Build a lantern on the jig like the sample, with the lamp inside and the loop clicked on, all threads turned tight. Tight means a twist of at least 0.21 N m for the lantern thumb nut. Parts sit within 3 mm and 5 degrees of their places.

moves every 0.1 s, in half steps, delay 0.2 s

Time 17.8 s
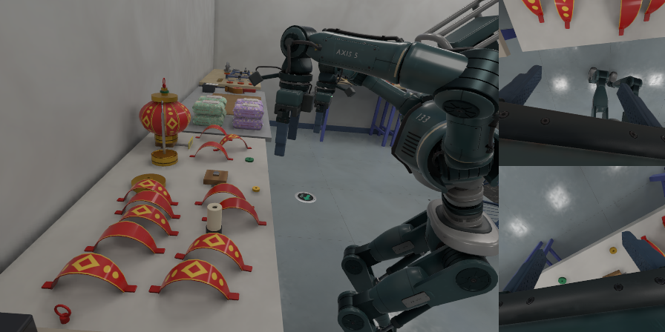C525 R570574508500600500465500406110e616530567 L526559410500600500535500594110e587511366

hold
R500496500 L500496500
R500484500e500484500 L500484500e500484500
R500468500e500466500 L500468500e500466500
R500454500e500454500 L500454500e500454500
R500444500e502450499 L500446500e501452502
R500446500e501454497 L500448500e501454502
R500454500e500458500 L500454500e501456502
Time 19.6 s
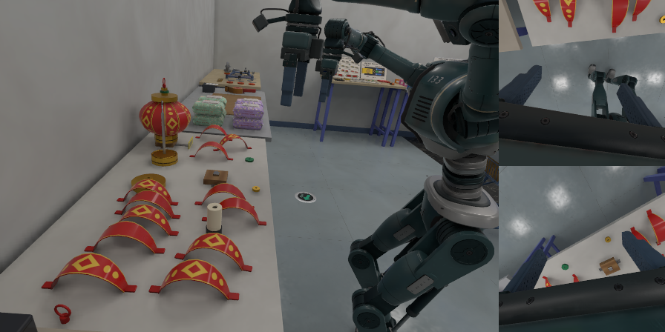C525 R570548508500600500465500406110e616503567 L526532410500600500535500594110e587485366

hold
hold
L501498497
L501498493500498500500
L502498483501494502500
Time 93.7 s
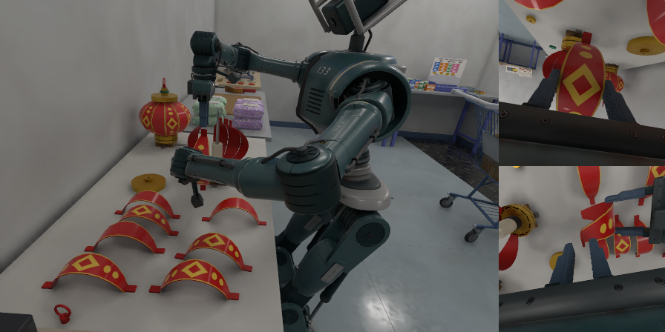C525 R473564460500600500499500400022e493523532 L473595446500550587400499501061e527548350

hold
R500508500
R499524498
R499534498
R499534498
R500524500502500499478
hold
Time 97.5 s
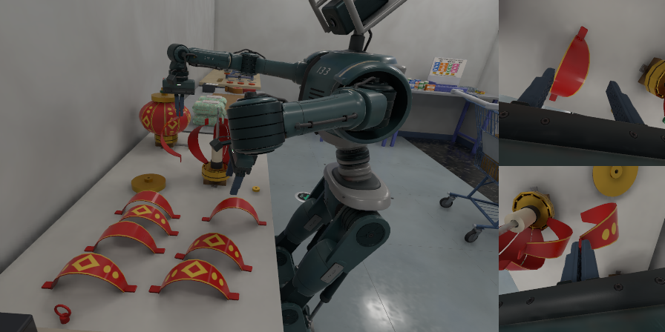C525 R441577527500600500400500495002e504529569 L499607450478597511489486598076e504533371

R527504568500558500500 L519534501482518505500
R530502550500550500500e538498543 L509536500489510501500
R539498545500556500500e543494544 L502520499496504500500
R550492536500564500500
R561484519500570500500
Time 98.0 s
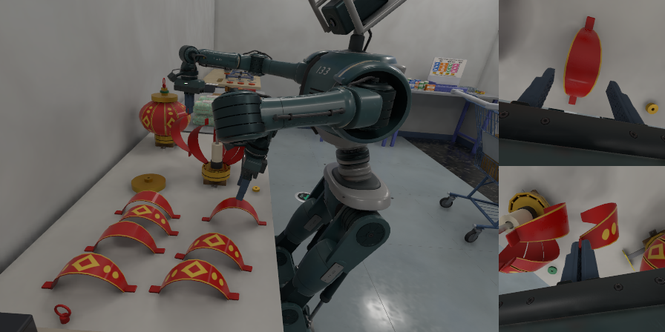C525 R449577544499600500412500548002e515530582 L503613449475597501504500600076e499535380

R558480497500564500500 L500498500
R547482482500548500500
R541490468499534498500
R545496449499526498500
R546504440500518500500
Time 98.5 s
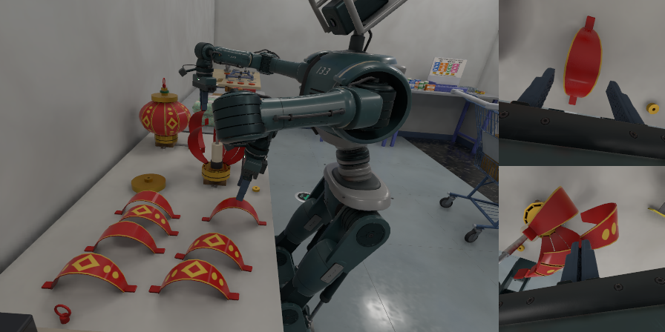C525 R462574544499600500445500584002e523529589 L503613449475597501504500600076e499535380

R538508442500508500500
R524508457
hold
hold
hold
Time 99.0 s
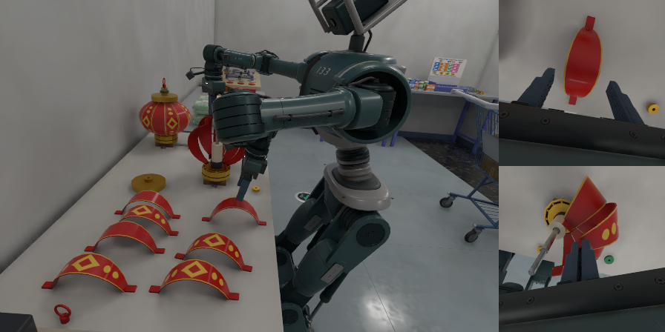C525 R470575532499600500452500588002e521529588 L503613449475597501503500600076e499535380

R500500500
hold
R503500496 L498508501
R508502491499500503500 L494524501
R509504488 L489538501
R505508493 L488542500
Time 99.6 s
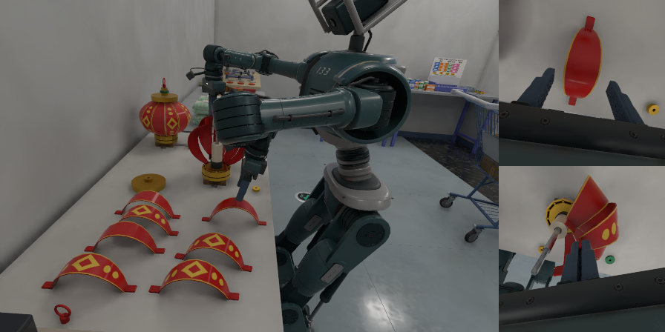C525 R471575531499600499452500588002e521530588 L503615450475597501503500600076e499536380

R502514495 L489540501
R501522497 L491536500
R500526500 L493526499e499510507
R500528500
R500522500 L498502501
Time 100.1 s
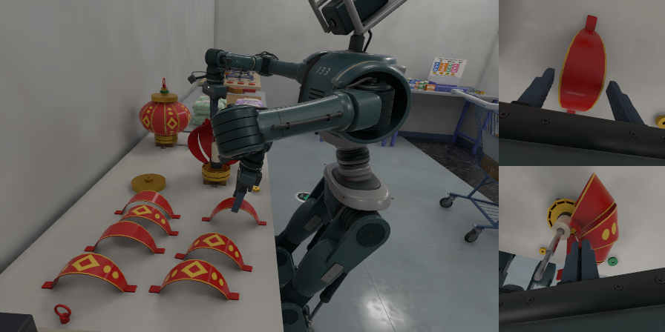C525 R472580530498600499452500588002e521531588 L500625450475597501504500600076e499542381

R500510500
hold
hold
R500500500498500501512 L500500500500500500482
hold
hold
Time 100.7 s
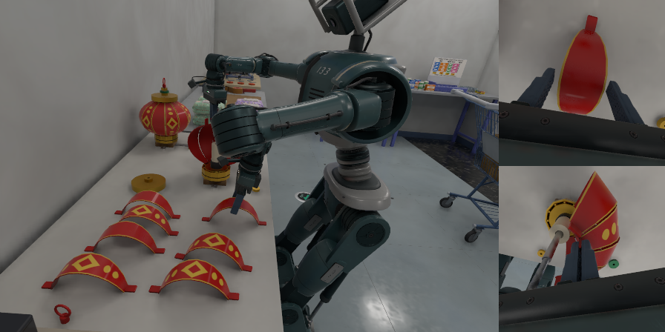C525 R472582530498600499452500588002e522532588 L500625450475597501504500600076e499542381

hold
hold
hold
R500488500 L500486500500500500495
R500464500 L500462500
R497448495500506500500 L497444502504496500500
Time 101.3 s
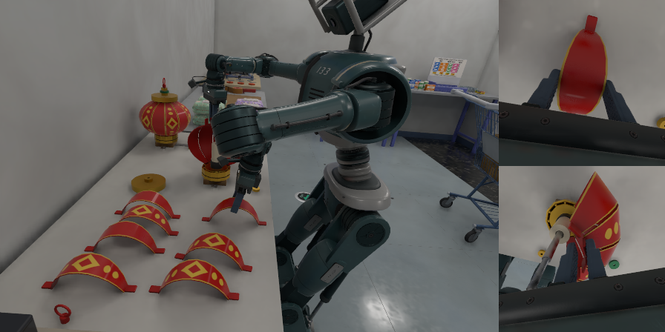C525 R472581530498600499452500588014e522532588 L500624450475597501504500600061e499541381

R494448485500514500500 L490442506515488498500
R489462467502522499500e473474476 L481456506526478497500
R482476444502524499500e457480460 L474474508534470495500e530496447
R481486433501520497500e450490452 L471484509542462493500
R484494435e456496454 L468484513553452488500
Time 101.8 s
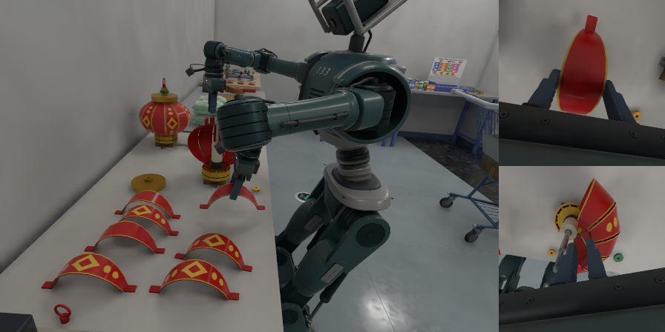C525 R469570521498600499466500594014e516527583 L496612451476596516486481597061e503537372

R487498436500502500508e460496454 L472482511557450484500
R487496425500498500500e458494446 L478482506552456482500
R489490412500496500500e454490434 L481480506549460481500
R494488407e456490431 L482482505551460476500
R499486416e465486435 L480480505554460470500
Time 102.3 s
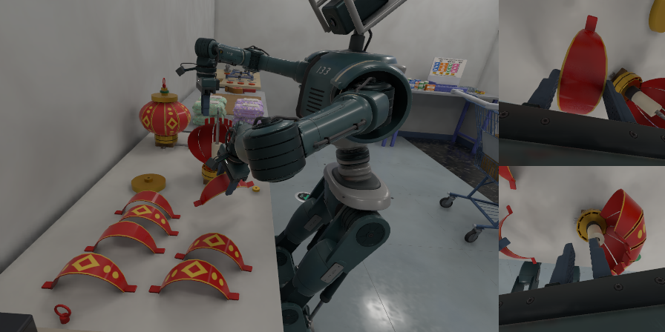C525 R466568501499600500467500594022e504525569 L489607454477584549445447564061e517542357

R502488430 L478478506557460466500
R508486429500504500500 L478478506552466466500
R515476413500510500500 L481480506544474468500e521502488
R522474412500516500500 L481482506540478466500e518514492
R523478430500520500500 L477480504544478459500e529546495
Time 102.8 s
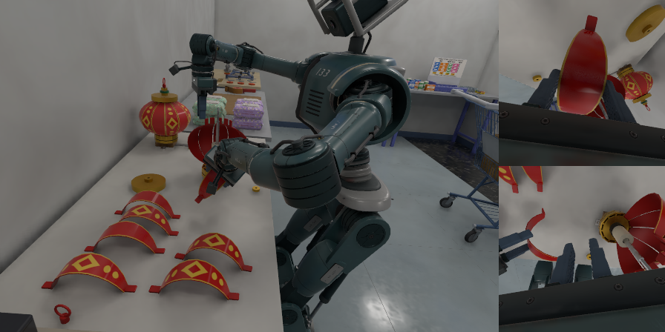C525 R468565482499600500470500595022e497521551 L484602455479564574417448521061e527545349

R520492454499518498500 L475478505551476453500e536568498
R514508472498514501500 L473474506554478449500e532568505
R510518481498508501500 L475474505550482451500
L480478505540488461500
L488486502526492474500
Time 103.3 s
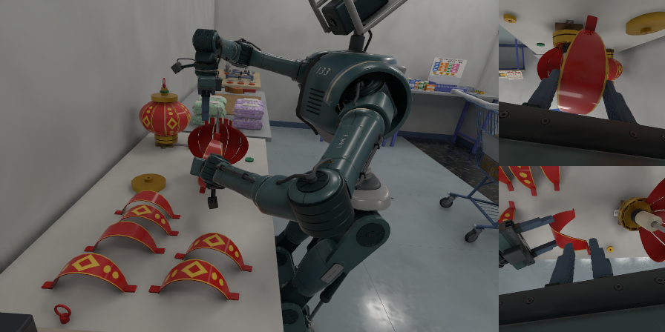C525 R473564470499600500484500599022e494519542 L477596456483532593402489486061e534560350

hold
hold
L501500502500500500500
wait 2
R502522499
R503542496
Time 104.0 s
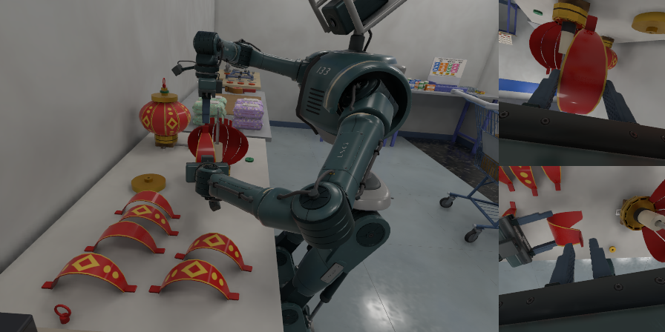C525 R473564470499600499484501599022e494520542 L476595456483526595401499483061e536564351

R502544499
R502532499500500500478
R500516500
R500506500
hold
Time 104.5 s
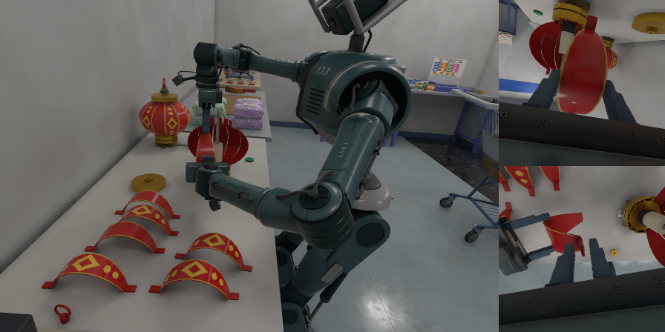C525 R473572470499600500484500599018e494524542 L476595456483526595401499483061e536563351

hold
hold
L500498500500500500515
hold
hold
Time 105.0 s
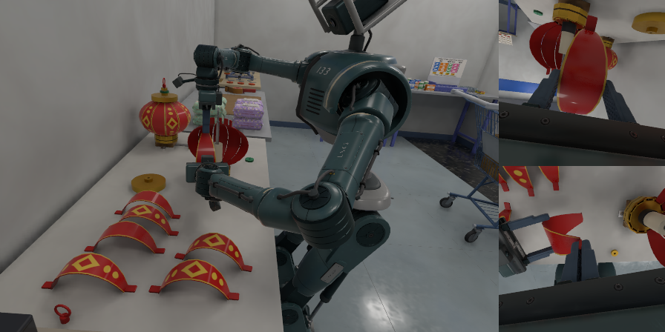C525 R473573470499600500484500599002e494524543 L476595456483526595401499483062e536563351

hold
R499500503500502500500 L501500497
R495500519500506500500 L503496480
R490500535500514500500 L503490461499500503500
R484500541500524500500 L500492459492500511500
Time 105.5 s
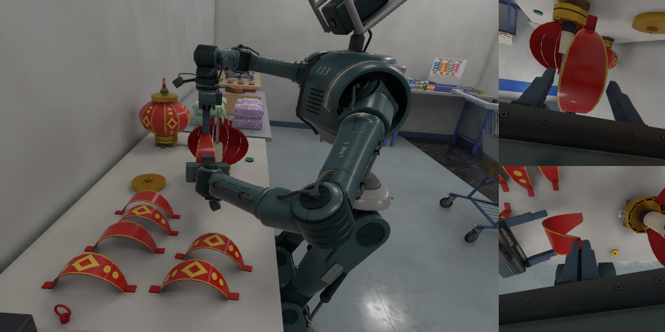C525 R473573471499600500485500599002e494524544 L476595455484526595401499483076e536563350

R480500541500536500500 L493500472483502519500
R473500545500548500500 L480506488474504531500
R469500552500554500500 L469514499466506542500
R471500551500554500500 L462518505457510550500
R473498550500552500500 L457520506452512553500
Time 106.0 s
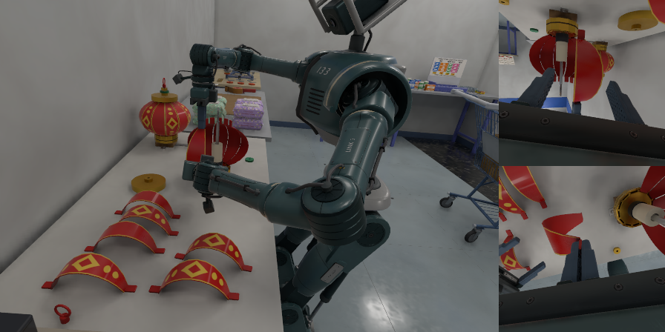C525 R467573483499600500520501598002e497524552 L473595449479538590404475488076e537558347

R472498548500552500500 L457518506452514550500
R471500551500554500500 L464518504455514546500e455468518
R473500550500554500500 L467516503460514539500e461472517
R474500547500552500500 L469514502461514533500
R474498544500548500500 L465516503453520535500
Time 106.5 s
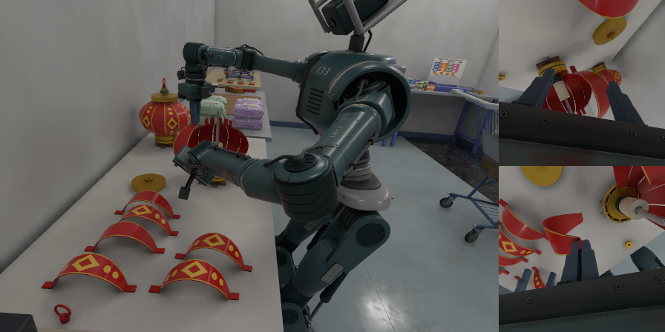C525 R459573497499600500567501574002e500524560 L462600450467562572425437521076e525550352

R481500543500544500500 L460518502445524540500
R505506545500534500500 L458518503443526537500
R530510550500526500500 L463516503446526530500
R547512542500514500500 L469512502452524525500
R548510533 L472510500456522520500
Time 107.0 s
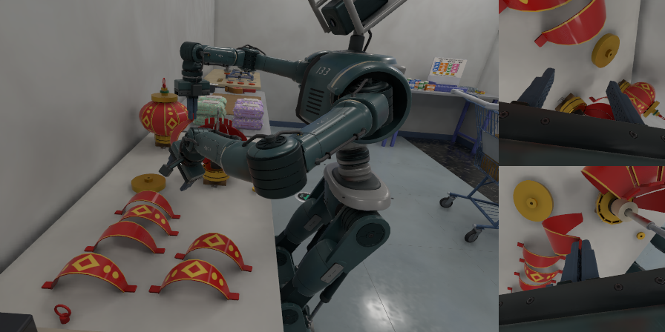C525 R458574508499600500587501550002e504525568 L453604451459577549453437561076e514547361

R532506516 L468512500452526520500e459474546
L462516501443532521500e453466559
L460516502439536518500
L462514501439534514500
L469512502450528510500
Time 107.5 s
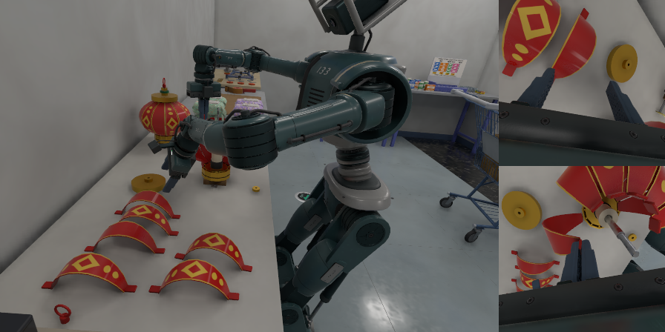C525 R465575512500600500588501548002e508526574 L443608451453586518487473596076e503540375

L475512500462522505500
L475522500474516503500
L475530500483510503500
L482524501
hold
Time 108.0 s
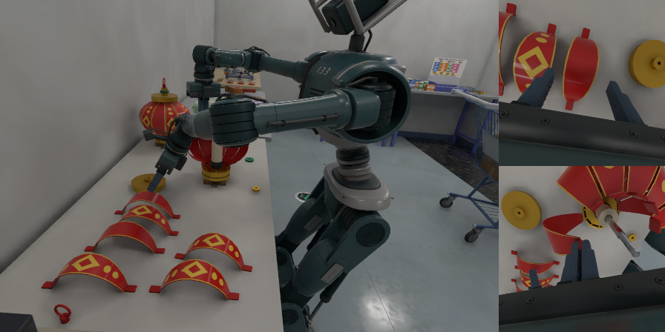C525 R465575512500600500588501548002e508526574 L436613451451587502504500600076e497539387

L500500500
hold
R501500502 L500502500
R508502502 L491514500
R515504506500502500500 L483528503498500501500
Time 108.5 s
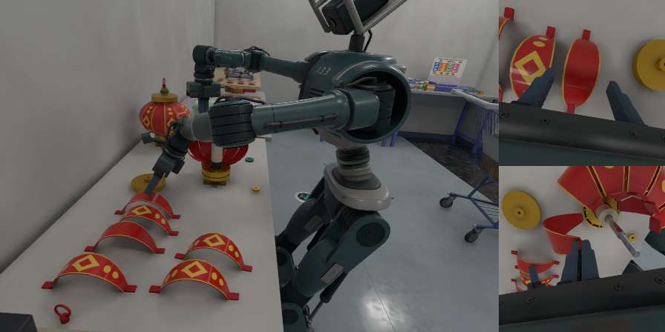C525 R465575512499600500588501548002e508526574 L435614451450587502504500600076e496540388

R512508505 L481536504
R505510504 L480538502e497516520
R501518502 L479534500
R501524502 L482530501
R500528500 L491518500
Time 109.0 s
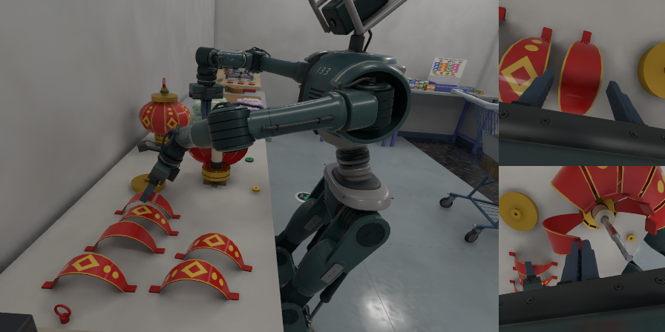C525 R467577513499600500588501548002e509527576 L431622452450587501504501600076e496545393

R500526500
R502516499 L500500500
hold
hold
hold
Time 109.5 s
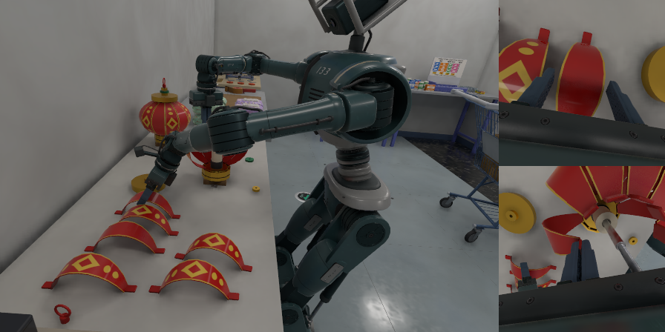C525 R467582513499600500588501548002e510529576 L429625452450587501504501600076e496546394

R500500500500500500512 L500500500500498500482
hold
L500500500500500500500
hold
R500496500 L500496500
R500476500 L500474500
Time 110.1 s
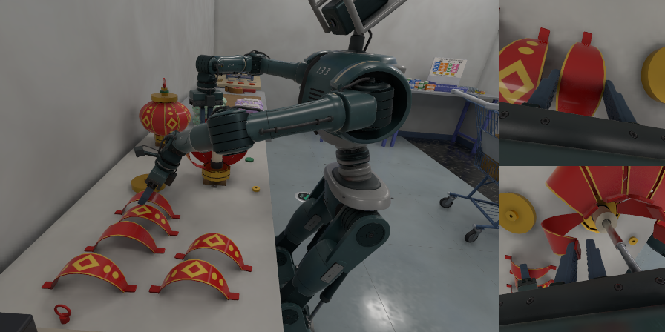C525 R467582513499600500588501548014e510529576 L429625452450587501503501600061e496546394

R499456498500498500500 L502450499502498499496
R499450487500492500500 L510440497511494496500
R501456474500486500500 L517446497522488494500e506474462
R505468456500476500500 L526464497532480491500
R507478443500468500500 L535478497541474486500
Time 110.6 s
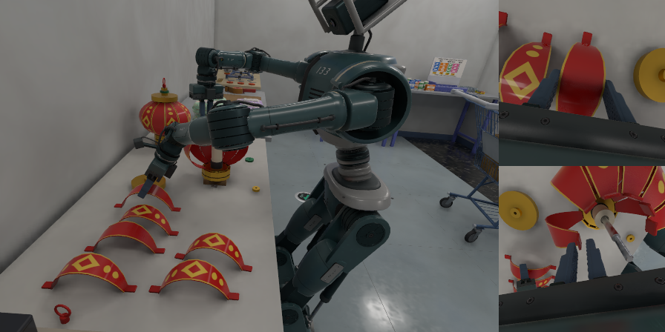C525 R467573511500600500585501552014e508526574 L431614451452587505499493600061e496541389

R507484432502460499500 L547486494552466478500
R507484427500458500508 L552484494558462472500
R506484433500462500500 L545484495552466473500e536514438
R506486441500466500500 L539484496544472475500e532508450
R507484434500462500500 L539484496540472473500
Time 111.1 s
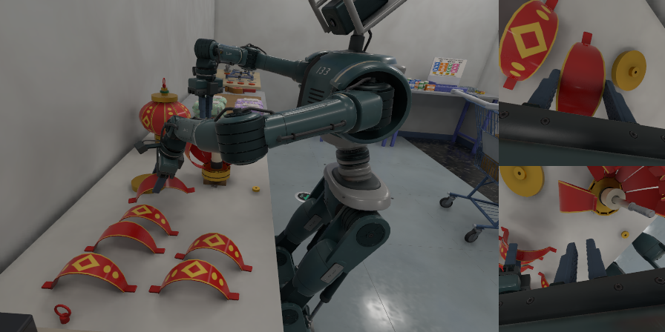C525 R469569495500600500566500575022e501523562 L441609450462588529469459586061e504544372

R508482424500458500500 L543484494544470468500
R506484430500460500500 L549482493547466462500
R506488441498468501500 L551480492548466455500
R506484437498464501500 L545480495541472459500
R506482425500458500500 L536484496533480465500
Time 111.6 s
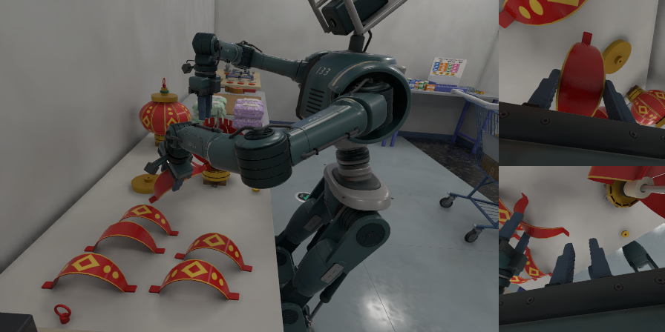C525 R471565478500600500537500593022e496521548 L453605449475580554434445551061e515548360

R506484430500460500500 L540484494532480459500
R506492446500470500500 L546480492536476450500
R504506466498480501500 L555476492538474442500
R503520477498486501500 L555476492539476439500e538510474
R500520488500492500500 L546478492532482447500
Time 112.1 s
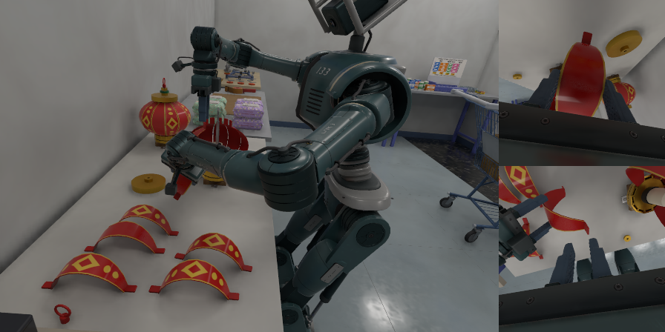C525 R473561462500600500506500600022e493519533 L464600447490566575407466517061e524552353

L532484496523488459500
L518490499513494479500
L506498499505498493500
hold
L500500500
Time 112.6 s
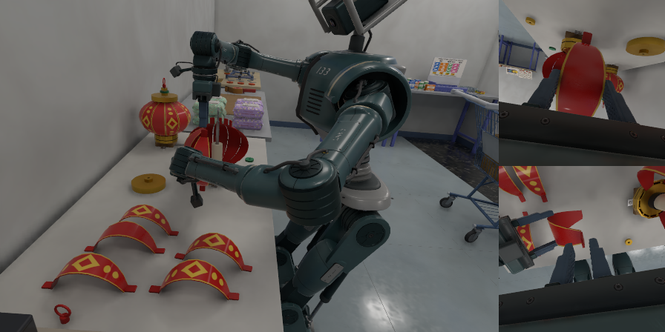C525 R473564460500600500501500600022e493520532 L473595446500550587400499501061e529553350

R500504500
R503518498499502503500
R505536497
R503538498
R500532500500500500478
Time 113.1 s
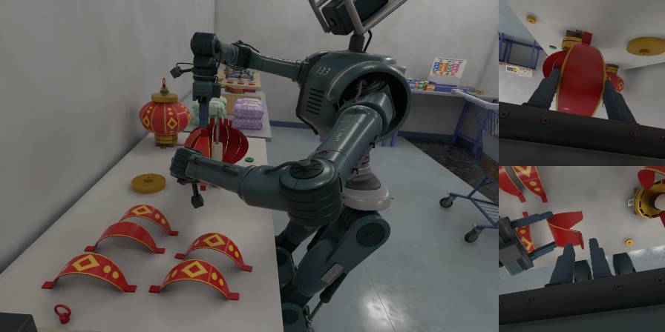C525 R474568460498600499502501600022e493522533 L473596446500550587400499501061e529553350

R500518500
hold
hold
L500500500500500500515
hold
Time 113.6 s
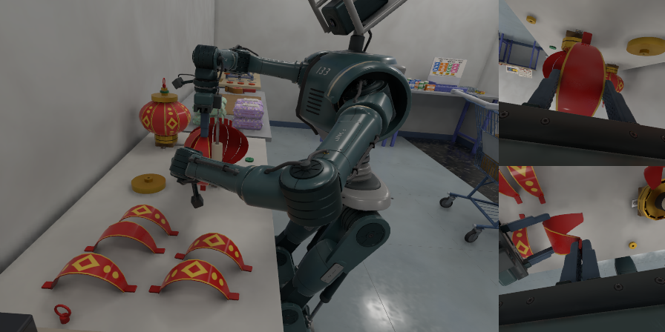C525 R474572460498600500502500600003e493524533 L473596446500550587400499501061e529553350

R500500500
hold
R500500504 L501498497
R504500519500496500500 L500488479
R508500535500492500500 L497478463497502504500
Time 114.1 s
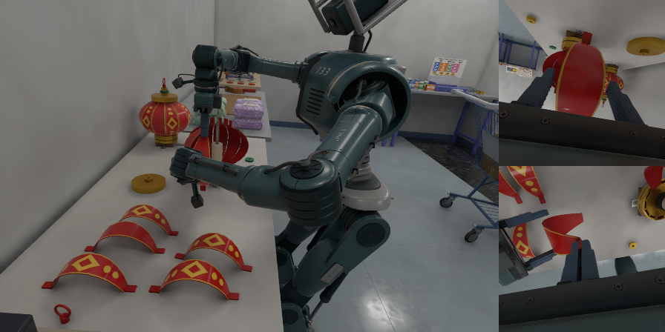C525 R474572460498600499502501600002e493524533 L473596446500550587400499501076e529553350

R517498543500484500500 L490482462491506512500
R525498544500476500500 L482494471485512522500
R534500552502464499500 L471510482477518536500
R542502562502456499500 L462520489468526545500
R539500556502458499500 L458524494462532551500
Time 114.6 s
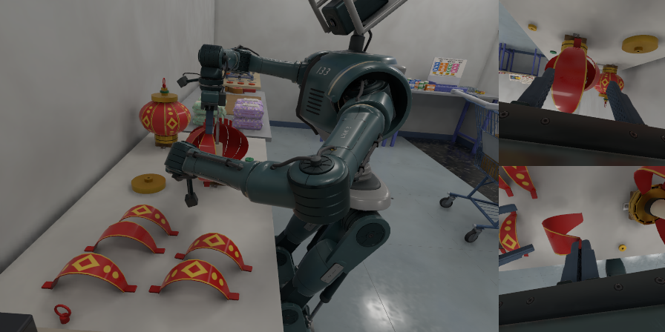C525 R478572469498600499488501599002e494525545 L470593438499556583401488507076e530550348

R532500549501464497500 L455522493461534549500
R537500553501462497500 L461520492466530542500e466482521
R543500561500456500500 L467516491469528534500e471482518
R540500558500458500500 L464518493465534536500
R532502549501466497500 L457522492457540538500
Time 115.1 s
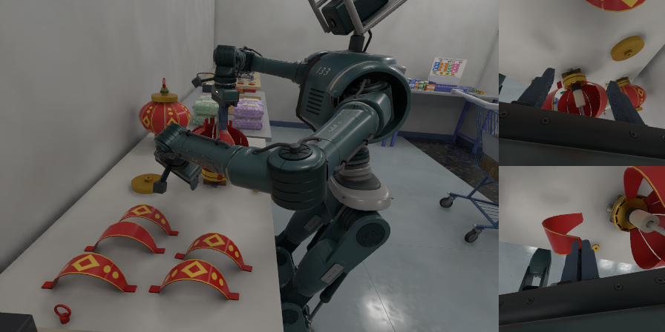C525 R487572484499600499452500588002e500526561 L460598436492578562420458542076e521546354

R533502550501464497500 L456522491458542535500
R540500558500458500500 L460516490461540529500
R537498553500462500500e537496550 L467514491463538523500
R524500546502470499500 L466514492462538522500
R496506546502476499500 L460518490457544522500e463482544
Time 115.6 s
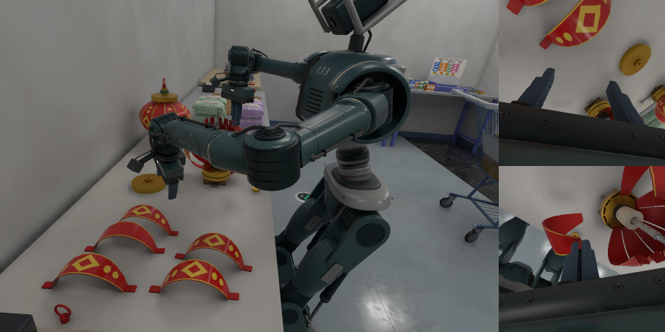C525 R497572499499600499424500565002e508527575 L450603434484592537455460580076e512544363

R471510551499482498500 L455518489453550522500e463480548
R457512545 L463516491457544517500e466482546
R457512533500498500500 L470516492467532511500
R473506517 L475526493478522506500
R490502506 L477536497484514504500
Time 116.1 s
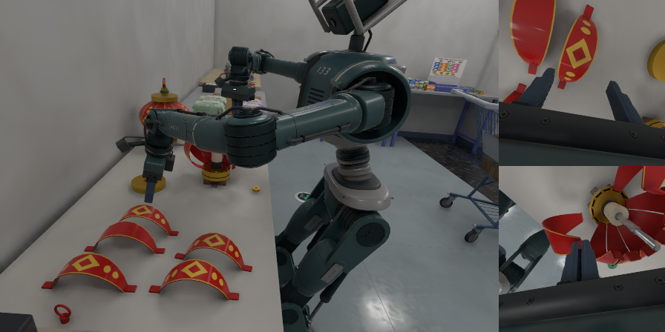C525 R491575511500600499415501552002e515529583 L439608431476597506499493600076e503540373

L487530501492508502500
hold
hold
hold
R493502504 L497516499
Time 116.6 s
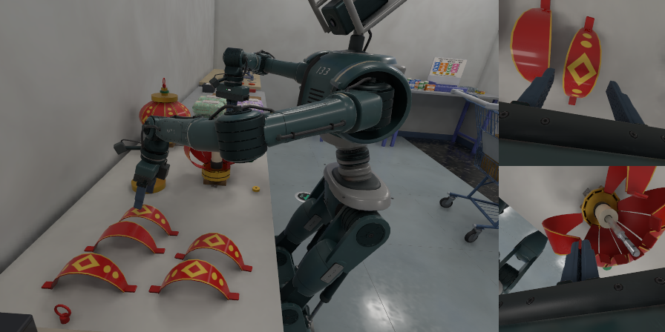C525 R490575512500600499415500552002e516529583 L436613431474597501506500600076e501542377

R486504508500498500500 L493532499
R488508507 L489544501
R495510503 L489540501
R498516501 L491538500
R500524500 L491532500
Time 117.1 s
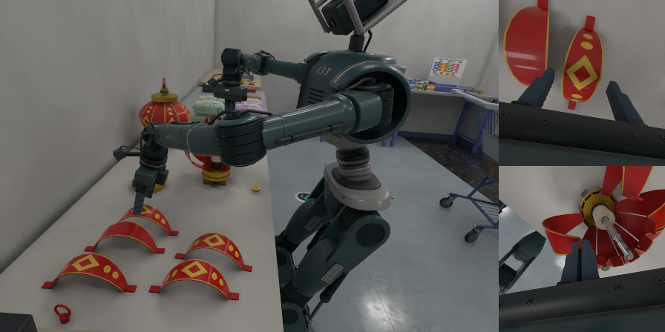C525 R488576513500600499414500551002e516530583 L434619431474597501506500600076e501546380

R500528500 L496522500
R500526500
R500516500 L500500500
hold
hold
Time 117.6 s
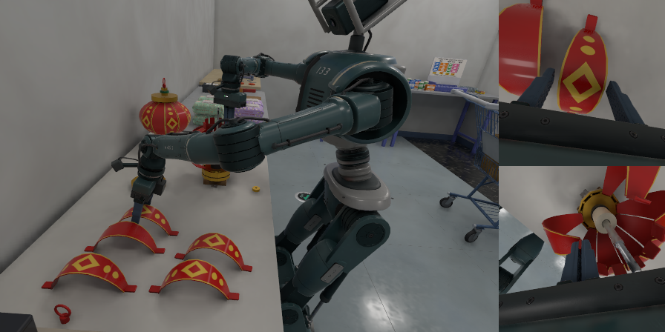C525 R488582513500600499414500552002e516533583 L433625431474597501506500600076e500549382

hold
R500500500500500500512 L500500500500498500482
hold
hold
hold
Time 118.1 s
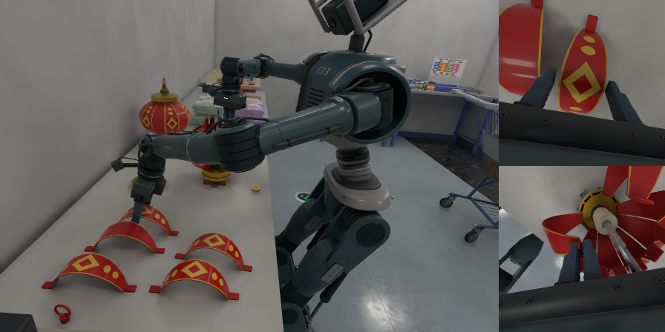C525 R488582513500600499414500552014e516533583 L433625431474597501505500600064e500549382

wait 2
R500488500 L500488500500500500495
R500464500 L500464500
R499450494500504500500 L503446501504496500500
R496452481500510500500 L511442503512490498500e506470474
R489464465500520500500 L518454508522484494500
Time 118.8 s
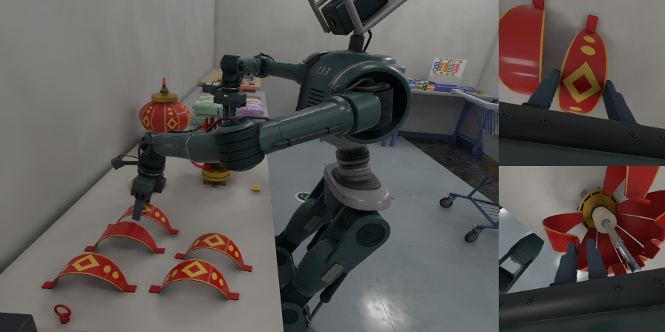C525 R488576513500600499415500552014e516530583 L433619431474597502504499600061e501546380

R485474449500530500500 L522470511528478493500
R481482437500536500500 L531484515537470488500
R479484429500540500500 L539486517547460485500
R480484431500538500508 L542484518551458480500
R484486438500534500500 L542484518550462479500
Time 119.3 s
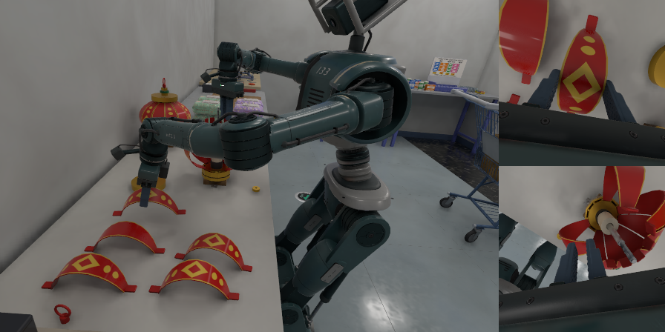C525 R485570501500600499429500570014e506526571 L439611434478596520484476596061e506545370

R482486439500534500500 L537484516543468478500
R478484428500542500500 L531486515537472479500
R477482426500542500500 L531484515536472475500
R481484437500534500500 L541482516544468468500e533512470
R484486443498532501500 L544480517546466463500
